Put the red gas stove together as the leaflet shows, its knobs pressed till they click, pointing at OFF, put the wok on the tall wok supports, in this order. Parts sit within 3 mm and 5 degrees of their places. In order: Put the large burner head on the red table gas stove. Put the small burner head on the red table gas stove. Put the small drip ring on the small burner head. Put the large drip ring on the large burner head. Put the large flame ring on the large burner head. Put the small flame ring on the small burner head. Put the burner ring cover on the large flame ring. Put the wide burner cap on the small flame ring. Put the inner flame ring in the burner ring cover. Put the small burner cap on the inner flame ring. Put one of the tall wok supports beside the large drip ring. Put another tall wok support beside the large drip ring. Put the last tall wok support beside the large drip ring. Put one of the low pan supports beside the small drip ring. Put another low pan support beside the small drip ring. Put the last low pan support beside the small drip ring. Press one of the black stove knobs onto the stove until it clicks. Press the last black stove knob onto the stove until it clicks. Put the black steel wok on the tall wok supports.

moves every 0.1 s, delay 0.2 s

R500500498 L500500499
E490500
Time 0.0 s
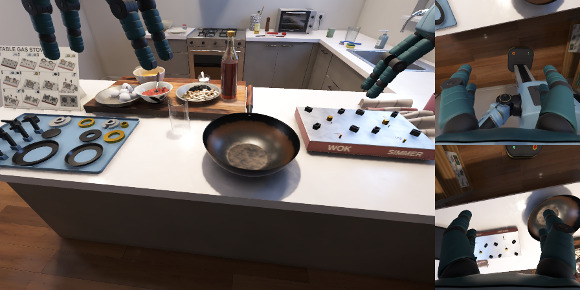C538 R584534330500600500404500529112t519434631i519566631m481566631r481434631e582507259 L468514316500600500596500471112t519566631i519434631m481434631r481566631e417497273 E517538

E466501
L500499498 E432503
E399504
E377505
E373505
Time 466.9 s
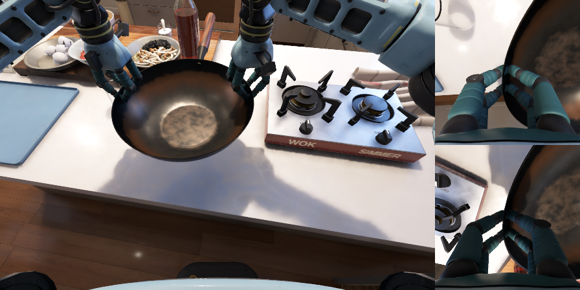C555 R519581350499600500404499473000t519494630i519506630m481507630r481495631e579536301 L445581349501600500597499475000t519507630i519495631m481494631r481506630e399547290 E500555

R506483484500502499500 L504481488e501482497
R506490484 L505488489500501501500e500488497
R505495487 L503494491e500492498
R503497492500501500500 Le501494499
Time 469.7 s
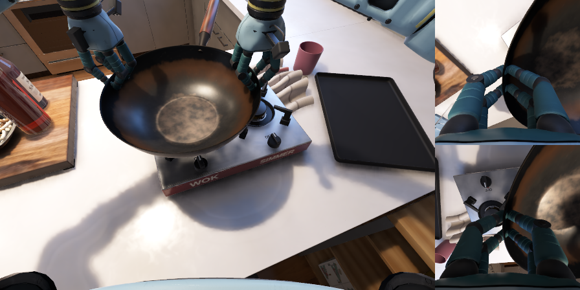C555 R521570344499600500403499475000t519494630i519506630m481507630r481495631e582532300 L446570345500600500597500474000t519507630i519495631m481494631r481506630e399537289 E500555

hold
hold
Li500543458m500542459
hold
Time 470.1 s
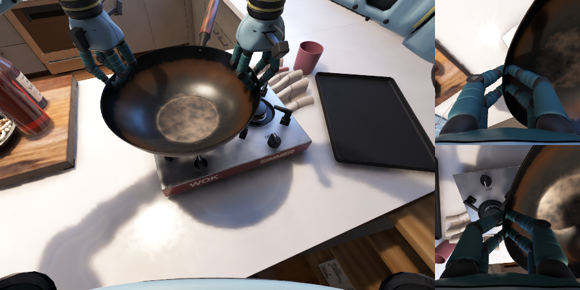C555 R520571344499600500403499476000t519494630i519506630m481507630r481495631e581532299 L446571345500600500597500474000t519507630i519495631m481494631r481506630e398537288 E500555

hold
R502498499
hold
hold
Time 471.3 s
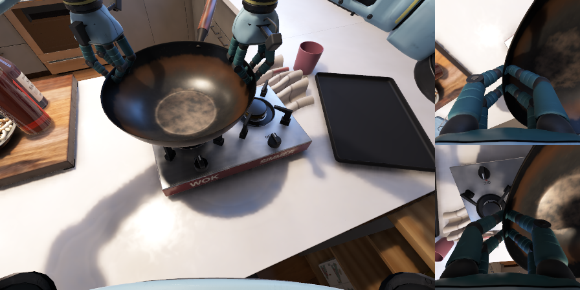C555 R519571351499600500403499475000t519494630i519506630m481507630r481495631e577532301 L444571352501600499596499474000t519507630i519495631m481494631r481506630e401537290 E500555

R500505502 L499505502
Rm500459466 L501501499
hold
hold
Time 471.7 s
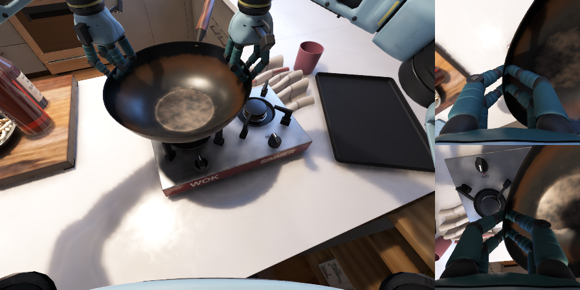C555 R517573354499600500403499475000t519494630i519506630m481507630r481495631e573533302 L443574355501600500596499474000t519507630i519495631m481494631r481506630e403537292 E500555

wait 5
R501497497500500499500
hold
L501497496
hold
hold
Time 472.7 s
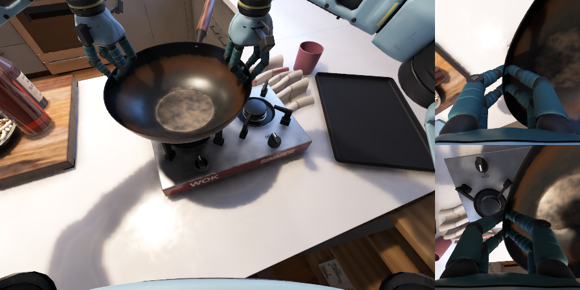C555 R517574354499600500403499475000t519494630i519506630m481507630r481495631e573533302 L443574355501600500596499474000t519507630i519495631m481494631r481506630e403538292 E500555

L502496497
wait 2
R501498498 L501498498t500473484i500543457m500542457
R501500498 L501500498
R500502498 L501503498
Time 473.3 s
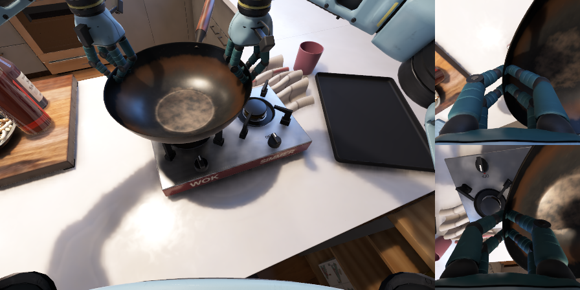C555 R517574354499600500403499475000t519493630i519506630m481507630r481495631e573533302 L443574355501600500597499474000t519507630i519495631m481494631r481506630e402538292 E500555

R500504497 L501504498
R501505497 L501505498
R501505497 L501505497
R501505498t500530479m500459467r500542459 L501504497
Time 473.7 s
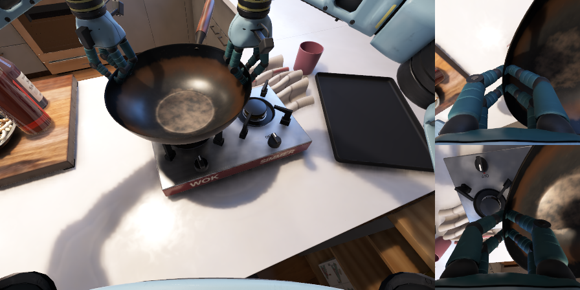C555 R517575354499600500403499475000t519493630i519506630m481507630r481495631e573534302 L443575355501600500597499474000t519507630i519495631m481494631r481506630e402538292 E500555

R501504498 L501504497
R501504498 L501503497
R501503497 L501503498
R501502497 L501502498
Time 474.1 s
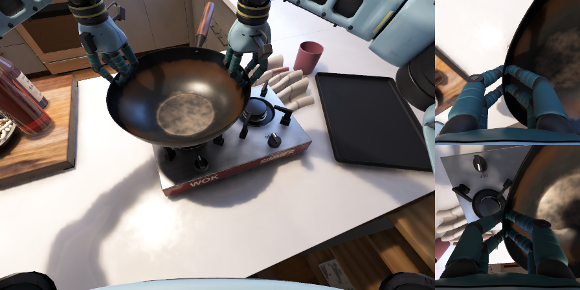C555 R517577354499600500403499475000t519493630i519506630m481507630r481495631e574535302 L443578355501600500597499474000t519507630i519495631m481494631r481506630e402539291 E500555

R501502497 L502502498
R501503498 L501503498
R501498499 L501497499
R500497500
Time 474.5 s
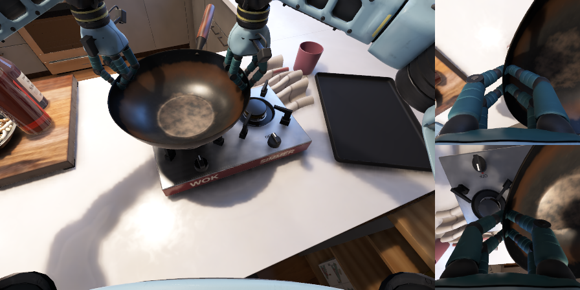C555 R517579354499600500403499475000t519494630i519506630m481507630r481495631e574536303 L443579355501600500597499474000t519507630i519495631m481494631r481506630e401540292 E500555

hold
hold
R501497497 L501497497
Lt500473484i500543456m500542456r500462468
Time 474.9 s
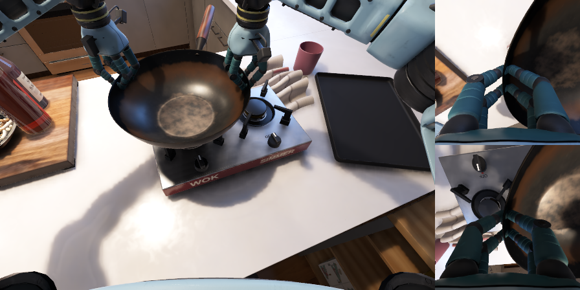C555 R517579355499600500403499476000t519493630i519506630m481507630r481495631e574536303 L443579355501600500597499474000t519507630i519495631m481494630r481506630e402540292 E500555

hold
R501498498
R501499498 L501499497
hold
hold
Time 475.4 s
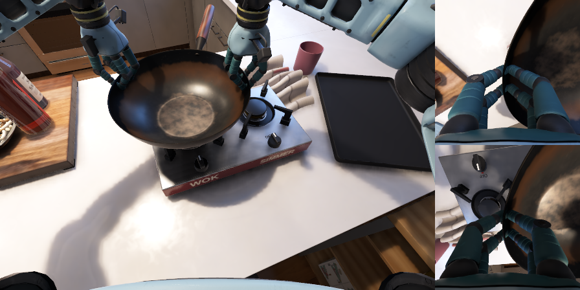C555 R517579354499600500403499475000t519493630i519506630m481507630r481495631e574536302 L443579355501600500597499474000t519507630i519495631m481494630r481507630e402540291 E500555

hold
L501499499
hold
hold
R501497498 L501497498
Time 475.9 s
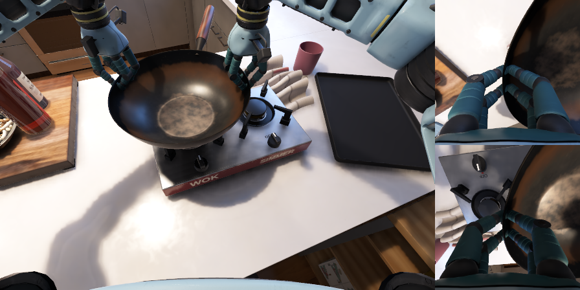C555 R517579355499600500403499475000t519493630i519506630m481507630r481495631e574536303 L443579355501600500597499474000t519507630i519495631m481494630r481507630e401540292 E500555

hold
hold
Rr500542458
hold
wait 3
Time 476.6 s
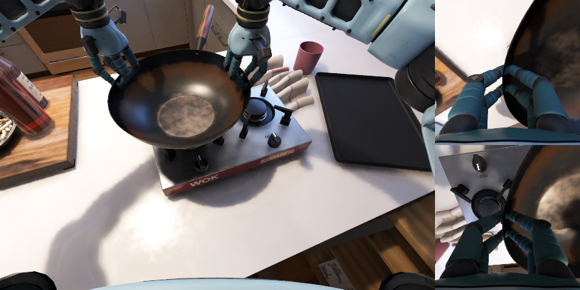C555 R517579354499600500403499475000t519493630i519506630m481507630r481495631e574536302 L443579355501600500597499474000t519507630i519495631m481494630r481507630e401540291 E500555

hold
Lt500474484i500542456
Ri500461464m500460467r500541458 Lt500475484i500541456
Rm500460468 Lt500475485i500542456
hold
R501499498500500500500t500516491i500477485m500478487r500525483 L501499498500500500500t500487494i500525482m500526482r500478487
Rt500499500i500501500m500501500r500499500 Lt500501500i500498500m500499500r500501500
Rt500497500i500503500m500504500r500496500 Lt500504500i500496500m500497500r500503500
Rt500495500i500505500m500505500r500495500 L501499498t500505500i500495500m500496500r500505500
Rt500490500i500511500m500511500r500488500 Lt500511500i500487499m500489499r500511500
Rt500484500i500517500m500516500r500483500 Lt500515501i500482500m500482500r500517501
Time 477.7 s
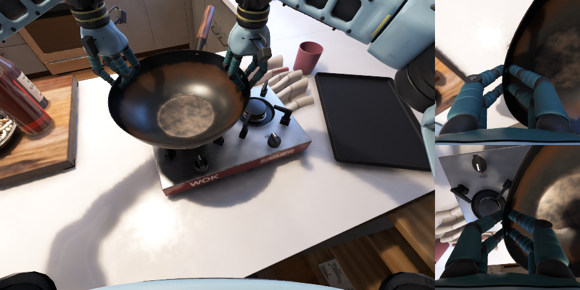C555 R517579355499600500403499475004t519490631i519509630m481511631r481491631e574536303 L443579355501600500597499474004t519511630i519491631m481490631r481510630e401540292 E500555

Rt500487500i500513501m500512500 Li500485500m500486500r500513501
Rt500493500m500507500r500492500 Li500492500
Lt500502500i500498500m500498500
hold
